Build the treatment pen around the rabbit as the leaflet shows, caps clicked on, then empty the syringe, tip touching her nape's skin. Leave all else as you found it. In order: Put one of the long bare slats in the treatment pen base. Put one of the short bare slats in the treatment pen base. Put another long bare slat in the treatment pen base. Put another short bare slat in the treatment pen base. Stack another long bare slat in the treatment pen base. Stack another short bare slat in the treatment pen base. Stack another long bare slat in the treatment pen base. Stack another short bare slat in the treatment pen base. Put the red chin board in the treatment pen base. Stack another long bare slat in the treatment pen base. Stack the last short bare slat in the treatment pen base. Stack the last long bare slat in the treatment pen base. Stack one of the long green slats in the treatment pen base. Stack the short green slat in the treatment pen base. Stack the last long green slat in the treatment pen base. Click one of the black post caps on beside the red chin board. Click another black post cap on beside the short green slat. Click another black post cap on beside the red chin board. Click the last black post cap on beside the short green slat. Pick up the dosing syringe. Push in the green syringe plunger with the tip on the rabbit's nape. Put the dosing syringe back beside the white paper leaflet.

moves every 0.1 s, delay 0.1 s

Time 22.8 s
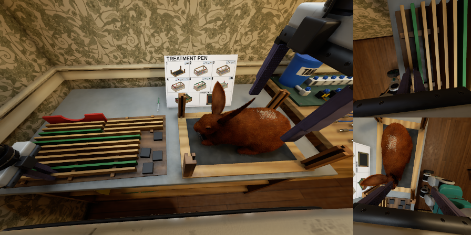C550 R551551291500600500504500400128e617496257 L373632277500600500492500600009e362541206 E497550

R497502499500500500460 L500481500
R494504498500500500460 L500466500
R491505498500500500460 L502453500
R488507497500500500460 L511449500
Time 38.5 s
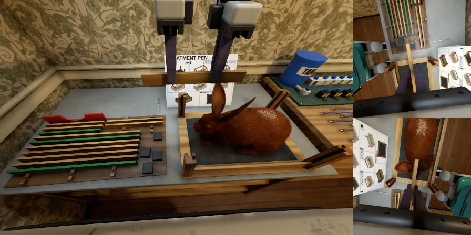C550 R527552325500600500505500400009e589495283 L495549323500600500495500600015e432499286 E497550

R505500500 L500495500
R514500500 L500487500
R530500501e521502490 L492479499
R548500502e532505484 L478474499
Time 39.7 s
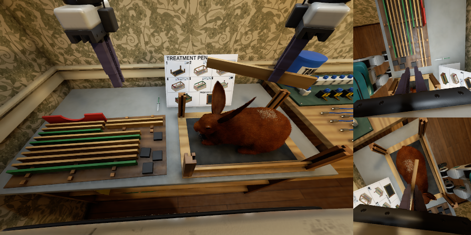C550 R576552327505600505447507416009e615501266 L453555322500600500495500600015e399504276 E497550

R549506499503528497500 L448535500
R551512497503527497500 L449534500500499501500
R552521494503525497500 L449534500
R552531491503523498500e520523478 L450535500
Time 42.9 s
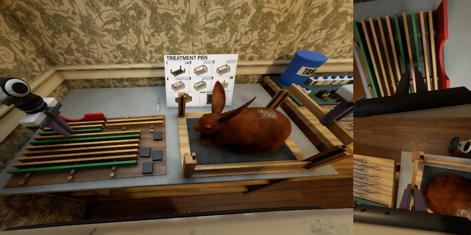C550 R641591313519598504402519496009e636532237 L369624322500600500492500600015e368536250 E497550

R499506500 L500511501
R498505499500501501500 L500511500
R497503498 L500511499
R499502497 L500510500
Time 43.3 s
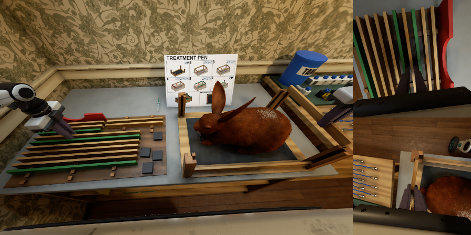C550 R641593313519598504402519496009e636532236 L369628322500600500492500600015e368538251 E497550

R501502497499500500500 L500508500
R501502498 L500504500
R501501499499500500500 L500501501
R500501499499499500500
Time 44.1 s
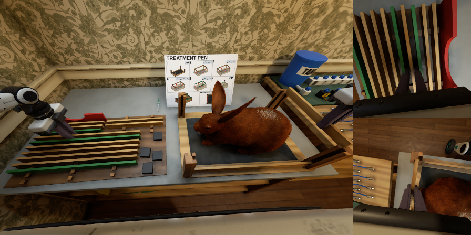C550 R641594312513599501401513495009e636532237 L369631322500600500492500600015e369539251 E497550

R501504501500500511500
R501502500500500506500
R500501500
hold
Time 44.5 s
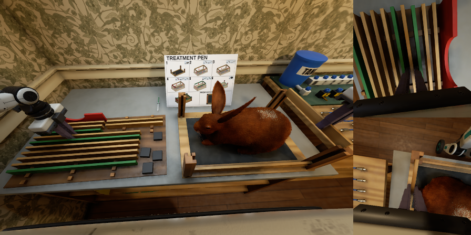C550 R641596313500600500400500495009e635532238 L369631322500600500492500600015e369539251 E497550

hold
R500509500 L500500500500500500485
R500520500
R500534500
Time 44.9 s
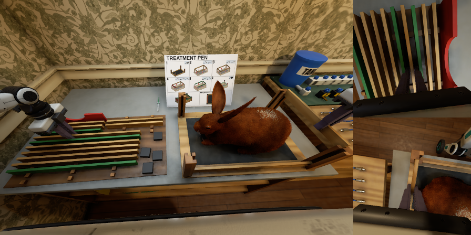C550 R641599313500600500400500494009e636532238 L369631322500600500492500600015e369539251 E497550

R500543500
R500547500e500507504
R500547500
R500542500
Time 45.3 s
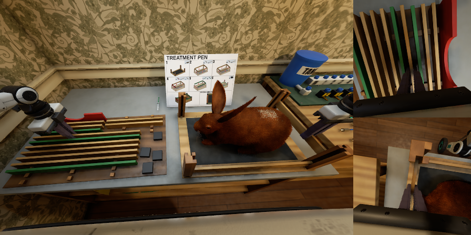C550 R641617313500600500400500495009e635533239 L369631322500600500492500600009e369539251 E497550

R500536500
R500525500
R500514500
R500506500
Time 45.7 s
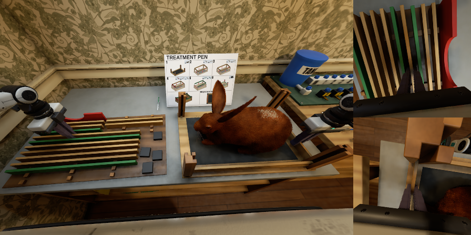C550 R641630313500600500400500495009e634534243 L369631322500600500492500600009e369539251 E497550

hold
hold
R500501500500500500517
hold
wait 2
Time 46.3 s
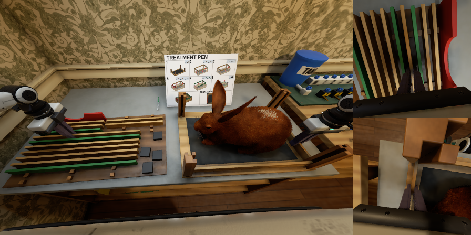C550 R641631313500600500400500495010e634534244 L369631323500600500492500600009e369539251 E497550

hold
hold
R500495500 L500497499
R500486500 L500491499
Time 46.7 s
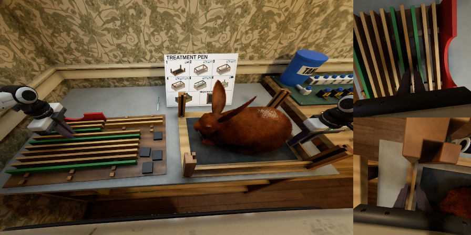C550 R641632313500600500400500495026e634534244 L369630322500600500492500600009e369539251 E497550

R500471500 L500480499
R500454499 L500468499
R500443500 L502459501
R500438500 L505456501
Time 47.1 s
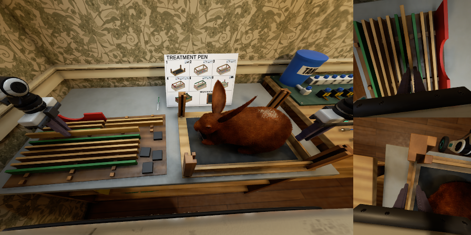C550 R641616313500600501400500495026e635534239 L369620322499600500492500600009e368537249 E497550

R496437501 L512457501
R489438502 L522460501
R483445503499494501500 L531463502e503487505
R480456505499484500500 L536465502500501500500e504486507
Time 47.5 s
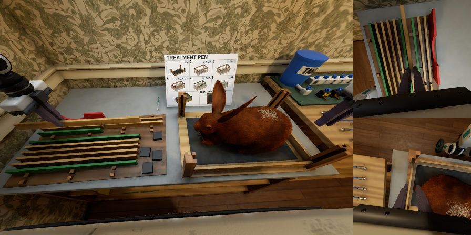C550 R638588314500600501400500494026e636532238 L376602323499600501492499600009e367532248 E497550

R477465506499477500500 L538465502e505487508
R473469507499473500500 L539466502e507488512
R469471508499471500500 L538466502499501499500e509488515
R465472509500471500500 L538465502e510485514
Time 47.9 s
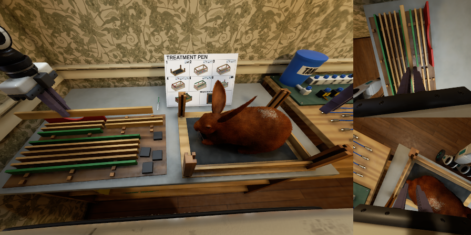C550 R627573316500600500409500458026e634527243 L393586323499600501493499600009e369526251 E497550

R464472509500472500500 L538465502e512484516
R463472509500472500500 L538466502e513484516
R463472509500471501500 L538466502e516483518
R463472509500471501500 L538466502e518482518
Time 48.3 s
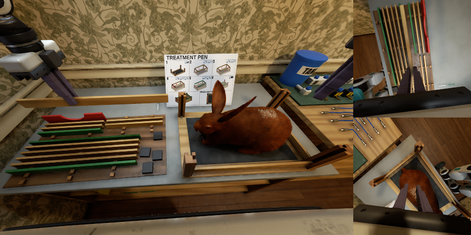C550 R611560320500600500436500423026e630519251 L410571324499600500493500600009e375519258 E497550

R463472509500472500500 L538466501500501499500e519482517
R463472509500472500500 L539467502e521481517
R463474509500471500500 L541471502e524481518
R464477508500471500500e480478517 L544476502e527483518
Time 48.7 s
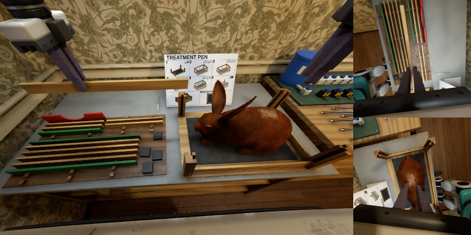C550 R594548324500600500475500403026e623510260 L427556325500600500494500600009e383511266 E497550

R459481507500477500500e478477515 L547481502e529485519
R450484506500486501500e475479517 L549487502e531487519
R443489505500494501500e473482519 L550493503e532489518
R439495505e470485520 L551497503e533491518
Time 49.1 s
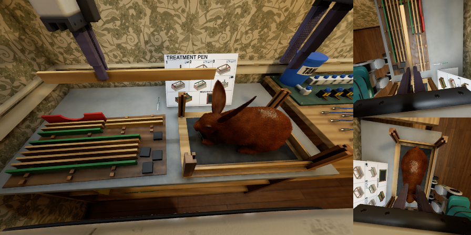C550 R574540327500600500505500400026e613501267 L448549326499600500494500600009e396504274 E497550

R437499503500500500500e468487521 L551499503e535494517
R436500503e464488521 L551501502e537495515
R436500503e461489519 L549500502e537496513
R437500503e459490518 L544500502e535497510
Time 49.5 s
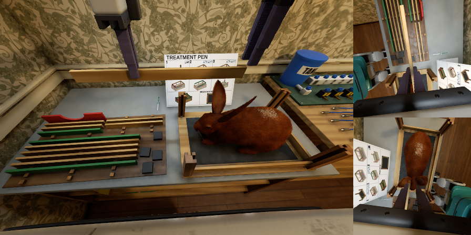C550 R550539328501600500505500400026e598494277 L468548327499600500494500600009e412501282 E497550

R444502502e462493515 L535500502e529498507
R455506501 L523500501e519499504
R468512501 L513500501e510499502
R478520500
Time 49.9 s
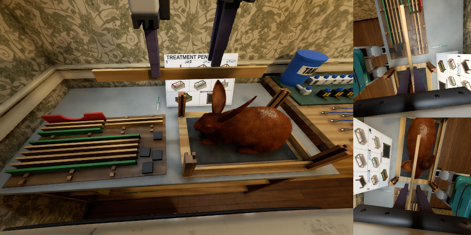C550 R525540329501600499505499400026e581491283 L484548327499600500494500600009e425500285 E497550

R485524500
R489521500
R493514499
hold
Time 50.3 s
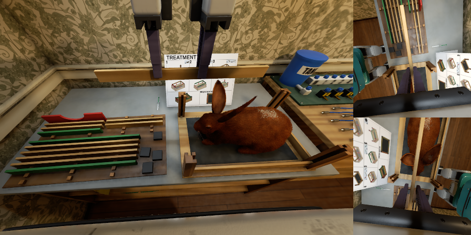C550 R517549329500600500505500400026e578494287 L485549328500600500494500600009e426500285 E497550

R500501500
hold
hold
R500500500500500500474
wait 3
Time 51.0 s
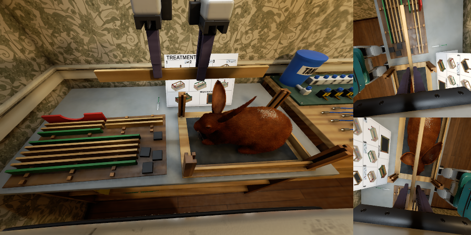C550 R517551329500600500505500400026e578495287 L485549328500600500494500600009e426500285 E497550

hold
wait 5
L500500500500500500510
L500500500500500500506
hold
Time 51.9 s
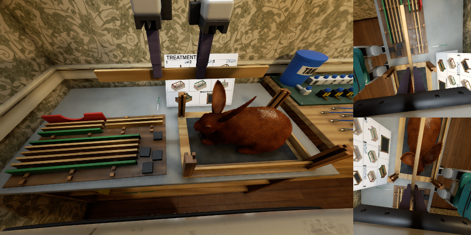C550 R517551329500600500505500400009e578495287 L485549328500600500494500600009e426500285 E497550

hold
hold
hold
R505499500 L500495500
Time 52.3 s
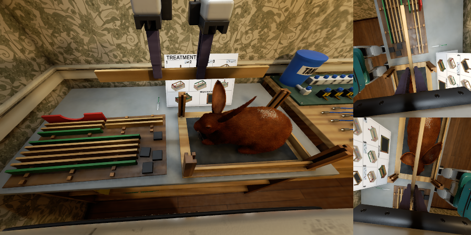C550 R517551329500600500505500400009e578495287 L485549328500600500494500600015e426500285 E497550

R515499501 L500486500
R531499503e524501492 L492479499
R548500506e534504488 L476475498
R556499516502500501500e536508488 L458479498e472486485
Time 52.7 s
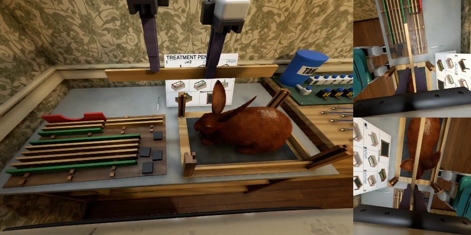C550 R527551330500600500505500400009e583495285 L482542327500600500495500600015e426498284 E497550

R555499530505500500500e528509491 L445488497e461490482
R551499541507500500500e518509495 L439500498e455502484
R549498546507500500500e511509498 L439513500e455512486
R550499547508501500500e508509501 L444526502e458518487
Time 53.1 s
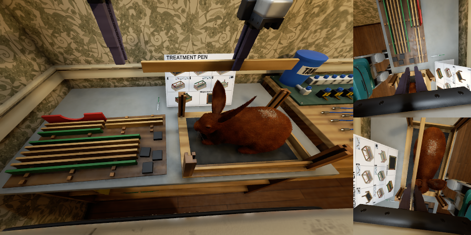C550 R551550344499600507505507400009e596499282 L458539327500600501494499600015e410495277 E497550

R550500547509501500500e505510502 L451536504e463521489
R545510540507500501500e506512503 L454541506e467523489
R537527529505500500500e510516502 L454543506e470524488
R529542518e516520499 L454543506e474524486
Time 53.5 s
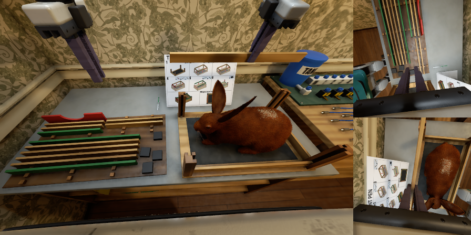C550 R571554362497599517505517402009e599504283 L436555329500600500494500600015e393504272 E497550

R521551508502500500500e518522497 L455543505500499501500
R516554502 L455542505
R515554500 L454542506
R512546500 L454542506501499500500
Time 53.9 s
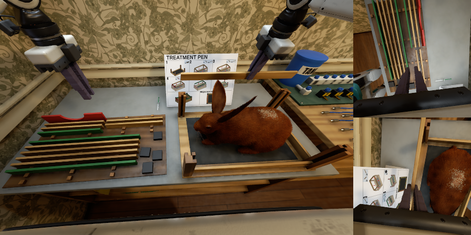C550 R580573366498598519505519402009e606513282 L418572331500600500494500600015e382515266 E497550

R509532501 L454543506
R505518500 L454543506
R502507500 L454543506
L456542505
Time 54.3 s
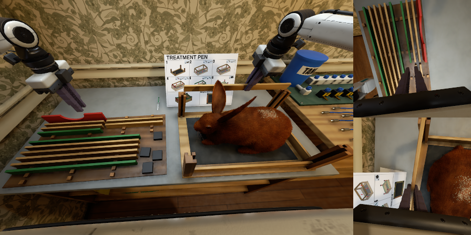C550 R584589366498598519505519402009e609520281 L395593334500600500493500600015e376524261 E497550

L459540505501499500500
L467539504
L477540503
L487535503e503511504
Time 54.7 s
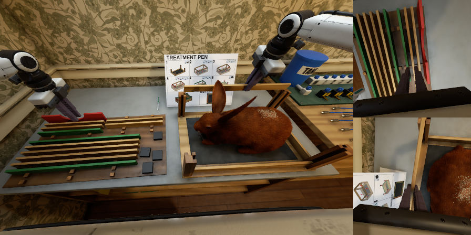C550 R584589366498598519505519402009e609521281 L379611335501600500492500600015e374532261 E497550

L495527502e503507504
L499517501
hold
L500500500
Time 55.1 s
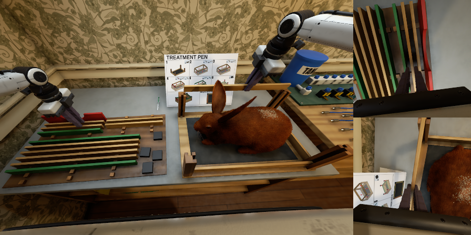C550 R584589366498598519505519402009e609520281 L377622336500600501492499600015e375537263 E497550

hold
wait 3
L501500501
hold
hold
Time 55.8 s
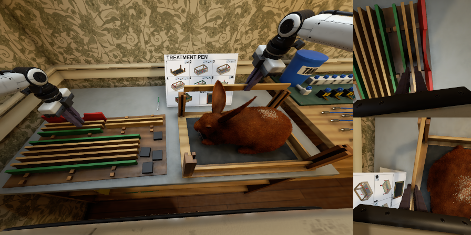C550 R584589366498598519505519402009e609520282 L377622336500600501492499600015e375537262 E497550

hold
R500501500 L500502499
R499503500 L500505500
R499505499e499498501 L499508500
R499506499 L500509500
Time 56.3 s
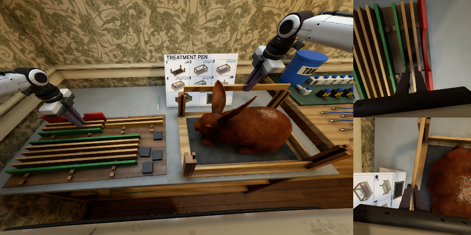C550 R584590366498598519505519402009e609521282 L377623336500600501492499600015e375537263 E497550

R501504499500501500500 L500509499
R502503497 L500509500
R503502498 L500509500
R504502501 L500509500
